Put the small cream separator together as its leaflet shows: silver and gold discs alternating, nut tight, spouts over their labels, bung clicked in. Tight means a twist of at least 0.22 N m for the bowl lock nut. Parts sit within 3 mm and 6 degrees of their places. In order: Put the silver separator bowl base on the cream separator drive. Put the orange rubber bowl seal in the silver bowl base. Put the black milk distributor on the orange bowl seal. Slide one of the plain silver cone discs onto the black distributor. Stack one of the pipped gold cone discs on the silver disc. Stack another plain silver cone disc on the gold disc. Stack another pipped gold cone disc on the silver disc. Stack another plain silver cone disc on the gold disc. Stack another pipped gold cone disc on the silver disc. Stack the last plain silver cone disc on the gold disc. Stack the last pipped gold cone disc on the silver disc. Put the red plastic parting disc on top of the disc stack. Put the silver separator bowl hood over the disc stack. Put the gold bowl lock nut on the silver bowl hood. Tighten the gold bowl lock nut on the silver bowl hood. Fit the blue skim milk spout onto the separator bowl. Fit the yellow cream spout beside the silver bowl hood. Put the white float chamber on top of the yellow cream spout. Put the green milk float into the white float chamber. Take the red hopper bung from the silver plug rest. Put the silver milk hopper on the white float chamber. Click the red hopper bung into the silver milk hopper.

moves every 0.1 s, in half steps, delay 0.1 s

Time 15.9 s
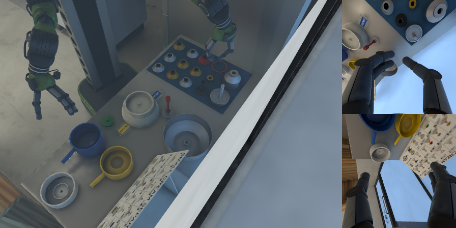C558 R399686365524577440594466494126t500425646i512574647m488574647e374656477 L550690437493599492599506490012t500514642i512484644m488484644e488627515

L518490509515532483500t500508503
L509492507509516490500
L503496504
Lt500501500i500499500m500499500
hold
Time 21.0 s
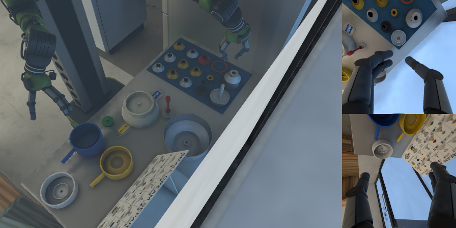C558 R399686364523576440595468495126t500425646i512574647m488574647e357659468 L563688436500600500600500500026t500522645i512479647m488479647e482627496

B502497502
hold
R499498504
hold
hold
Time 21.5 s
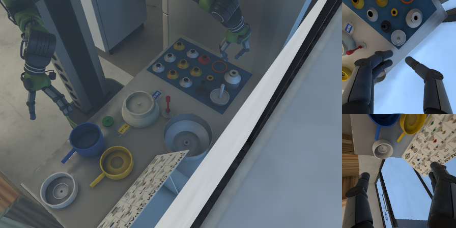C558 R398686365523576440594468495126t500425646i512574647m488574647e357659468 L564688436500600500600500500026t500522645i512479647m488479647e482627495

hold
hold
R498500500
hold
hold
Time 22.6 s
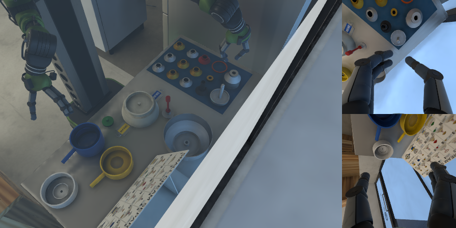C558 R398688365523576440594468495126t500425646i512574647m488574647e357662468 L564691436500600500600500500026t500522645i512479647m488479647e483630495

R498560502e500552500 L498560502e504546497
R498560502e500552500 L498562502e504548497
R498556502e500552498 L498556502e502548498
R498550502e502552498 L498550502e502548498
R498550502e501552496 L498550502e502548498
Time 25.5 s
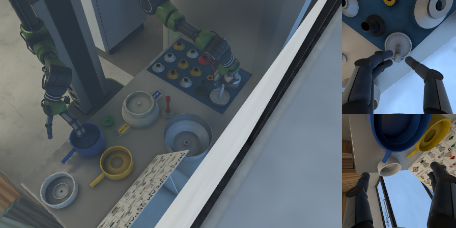C558 R398724365523576440594468495126t500425646i512574647m488574647e357698468 L563736435500600500600500500026t500522645i512479647m488479647e484663493

L498528502
hold
hold
Lt500496500i500505500m500505500
Lt500495500
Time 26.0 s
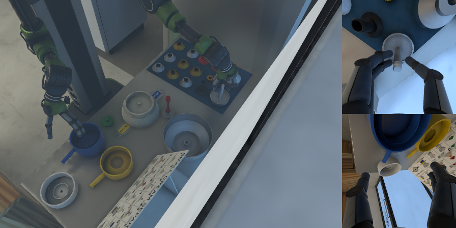C558 R398724365523576440594468495126t500425646i512574647m488574647e357698468 L563741435500600500600500500025t500522645i512480647m488480647e485661492

Li500505500m500505500
Lt500495500i500506500m500506500
Lt500495500i500505500m500505500
Lt500495500i500505500m500505500
Lt500495500i500506500m500506500
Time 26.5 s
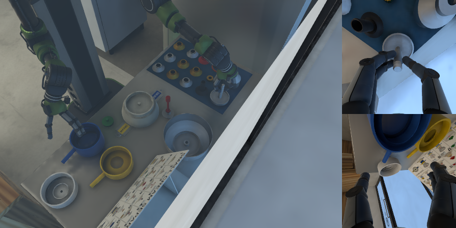C558 R398724365523576440594468495126t500425646i512574647m488574647e357698468 L563741435500600500600500500010t500514646i512487648m488487647e485661492

Lt500497498i500504498m500504498
Lt500491496i500508496m500508496
Lt500486493i500512494m500512494
L498498502t500485493
Lt500485493m500512495
Li500512495
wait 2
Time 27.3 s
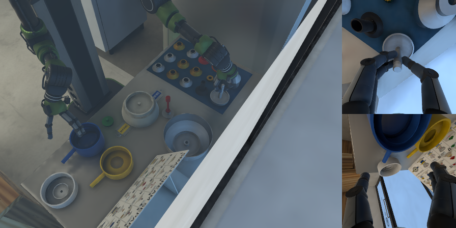C558 R398724365523576440594468495126t500425646i512574647m488574647e357698468 L563741435500600500600500500007t500513644i512489646m488489646e485661492

hold
hold
L498496500
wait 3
L494478501
L486460500
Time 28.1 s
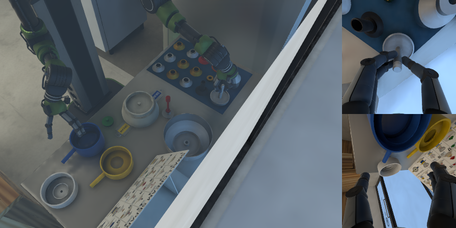C558 R398724365523576440594468495126t500425646i512574647m488574647e357698468 L563741435500600500600500500007t500513644i512489646m488489646e485661492

L465434496
L438418492
L413410488
L398412485
R498498500 L390418484
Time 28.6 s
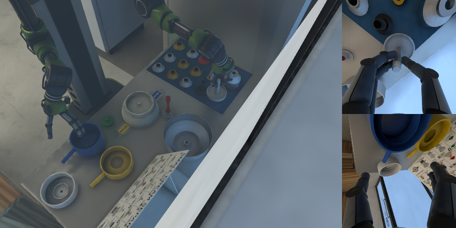C558 R398724365523576440594468495126t500425646i512574647m488574647e357698468 L553726433501600500600499500007t500512644i512489646m488489646e474673497

L388424482
L383432481
L379438480
L375446479
L373452479
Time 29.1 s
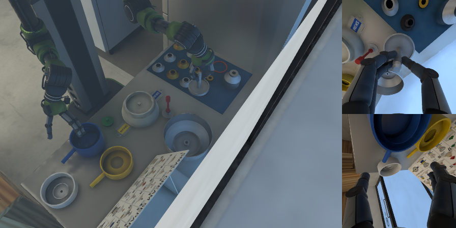C558 R398724365523576440595468495126t500425646i512574647m488574647e357698468 L528711429501600500600499500007t500512644i512489646m488489646e461680497

L370460477
L369468480
L366480478
L366492478
L368506478
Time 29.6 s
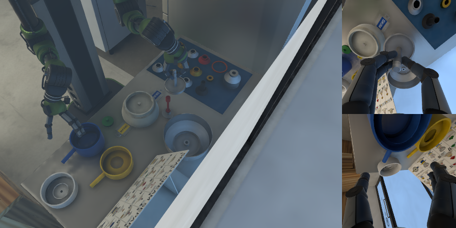C558 R398724365523576440594468495126t500425646i512574647m488574647e357698468 L501704424501600500600499500007t500512644i512489646m488489646e450684497

L371522479
L377538482
L388550482
L409556487
L427554490
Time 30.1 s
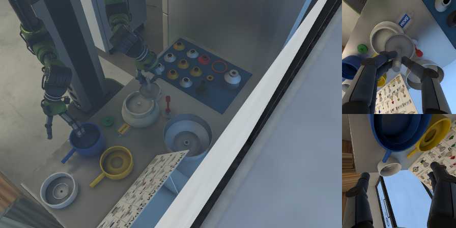C558 R398724365523576440594468495126t500425646i512574647m488574647e357698468 L474711419501600500600499500007t500512644i512489646m488489646e439687498

L450546494
L467534497
L484518501
L492506501
hold
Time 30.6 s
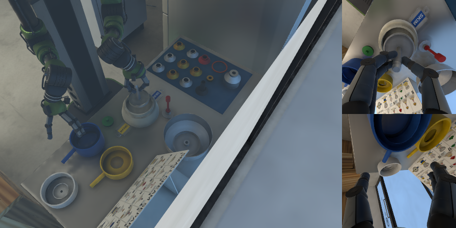C558 R398724365523576440594468495126t500425646i512574647m488574647e357698468 L465720418500600500600500500007t500512644i512489646m488489646e436688500

hold
Lt500487495
hold
hold
L500498502
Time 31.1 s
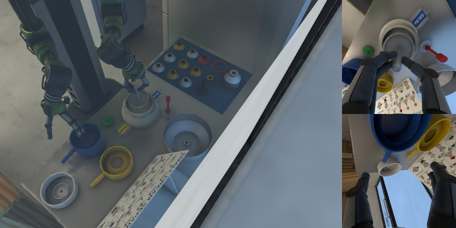C558 R398724365523576440594468495126t500425646i512574647m488574647e357698468 L465720417500600500600500500007t500513645i512489646m488489646e436688500

L502504502499500504500
L502508502499500506500
L504510501499500506500
L502512502501500506500
L502512502
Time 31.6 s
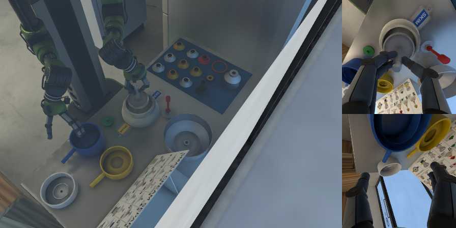C558 R398724365523576440594468495126t500425646i512574647m488574647e357698468 L466722417497600500600503500007t500513645i512489646m488489646e437688500

L500512502
L500510502
L501510504
L501512504
L501512504
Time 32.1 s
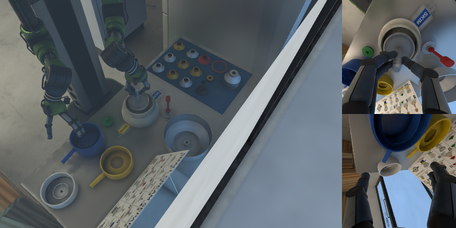C558 R398724365523576440594468495126t500425646i512574647m488574647e357698468 L466725417496600501600504500007t500513645i512489646m488489646e437688500

L498512502
L498508502
hold
L498498502
hold
L500498502
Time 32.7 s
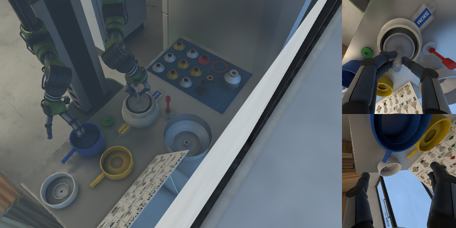C558 R398724365523576440594468495126t500425646i512574647m488574647e357698468 L466727417496600501600504500007t500512645i512489646m488489646e437688500

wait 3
Lm500512495
Lt500492498i500507498m500506498
Lt500510504i500487505m500486505
Lt500531507i500469506m500468506
Lt500555502i500451502m500451502
Lt500550498i500451497m500451497
Lt500535494i500466495m500466495
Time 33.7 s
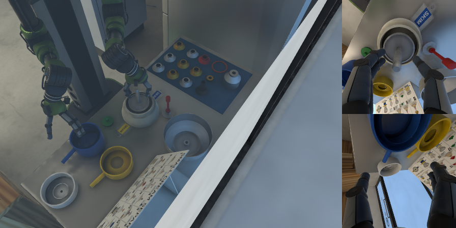C558 R398724365523576440594468495126t500425646i512574647m488574647e357698468 L466727417496600501600504500096t500559650i512446651m488445651e437688500

Li500480495m500481495
Lt500507498m500492497
hold
L501486504
L501468504t500499500i500501500m500502500
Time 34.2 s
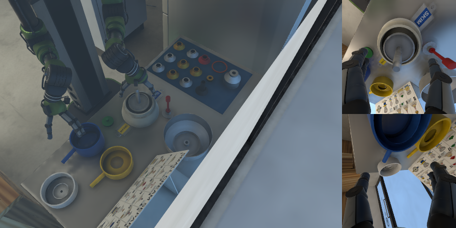C558 R398724365523576440594468495126t500425646i512574647m488574647e357698468 L466726417496600501600504500126t500575646i512426647m488427646e437688500

L514440512t500490500i500510500m500510500
L531416525500498500500t500488500i500512500m500512500
L558420543500496500500t500489500i500511500m500511500
L581440561500494500500t500490499i500510499m500511499
L600474574500494500500t500490500i500511500m500511500
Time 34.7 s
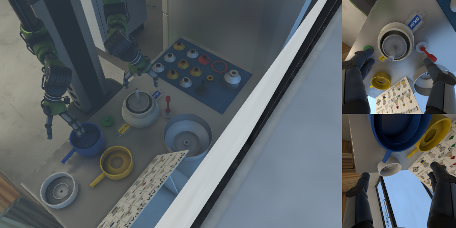C558 R398724365523576440594468495126t500425646i512574647m488574647e357698468 L474712423496600500600504502104t500561646i512440647m488441647e440688501

L609500581500494498500t500490500i500511500m500512500
L609520581500494498500t500489500i500512500m500512499
L609532579500494498500t500489498i500510498m500505500
L606540577502494498500t500496500i500505500m500505499
L604544576500494498500t500496499i500503499
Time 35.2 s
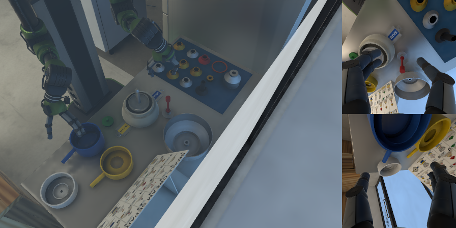C558 R398724365523576440594468495126t500425646i512574647m488574647e357698468 L498716439496600500600504506074t500546645i512456646m488454646e447691511

L604548576500494498500t500498499
L604550576500494498500
L602552576500494498500
L602552574500494498500
L602552574500494498500
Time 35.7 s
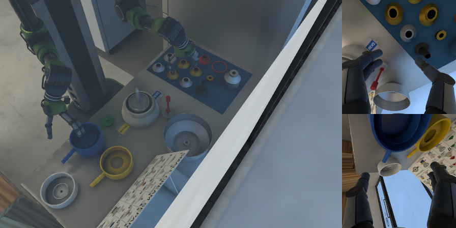C558 R398724365523576440594468495126t500425646i512574647m488574647e357698468 L520727455496600499599504511070t500544644i512457645m488456645e451693518

L602554574499494496500
L602554574499494496500
L602554574499494496500
L602552574500494498500
L602550574500494498500
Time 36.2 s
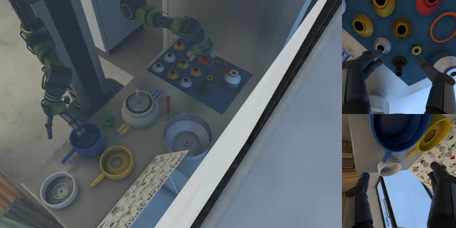C558 R398724365523576440594468495126t500425646i512574647m488574647e357698468 L542739471497600499599503515070t500544644i512457645m488456645e459692522

L600548574502494498500
L599544572501494496500
L590538564
L578528556500496498500
L560518543500496498500
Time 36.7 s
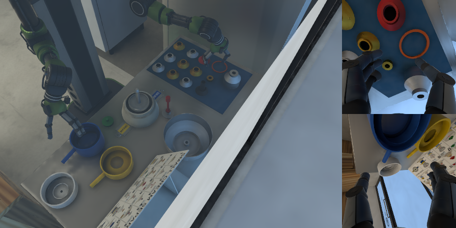C558 R398724365523576440594468495126t500425646i512574647m488574647e357698468 L563749486498600500598502519070t500544644i512457645m488456645e470687523

L544510533
L526506520
L512500510
hold
L498498502
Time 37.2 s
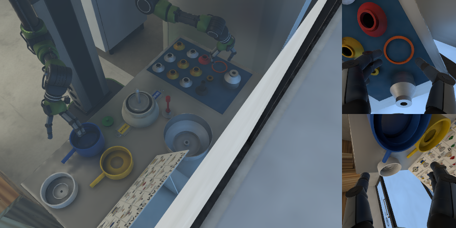C558 R398724365523576440594468495126t500425646i512574647m488574647e357698468 L569750490499600500598501520070t500544644i512457645m488456645e475685523

hold
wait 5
L498500498
hold
hold
hold
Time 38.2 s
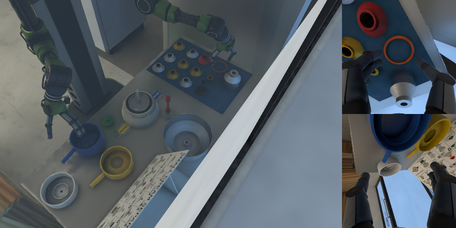C558 R398724365523576440594468495126t500425646i512574647m488574647e357698468 L569751490499600500598501520070t500544644i512457645m488456645e475685523

L498520500
L496540501
L496550499
L498542498
L498528500
L498520502
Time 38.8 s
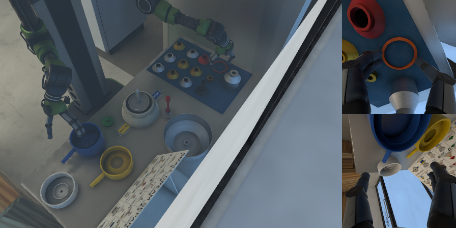C558 R398724365523576440595468495126t500425646i512574647m488574647e357698468 L569758489499600500598501520070t500544644i512457645m488456645e476684522

hold
hold
Lm500501500
hold
hold
Lt500497495i500505494m500505494
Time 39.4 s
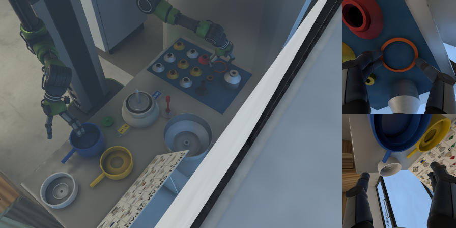C558 R398724365523576440594468495126t500425646i512574647m488574647e357698468 L569760490499600500598501520070t500544644i512457645m488456645e476684522

Lt500498500i500502500m500503500
Lt500494500i500505500m500505500
Lt500494501
Lt500494498i500505499m500505499
Li500505499
